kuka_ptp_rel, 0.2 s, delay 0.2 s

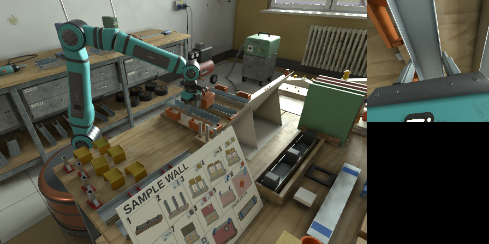R joints -21 6 108 0 66 42, 644 229 63, 0 0 -100, 34 94 0, 59. Base. Camera 1058 -745 664, -36 76 -53, 91 41 -4

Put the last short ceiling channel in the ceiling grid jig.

PTP_REL {A1 0.04, A2 0.43, A3 0.82, A4 -0.01, A5 -1.25, A6 -0.02}
GRIP(49.4)
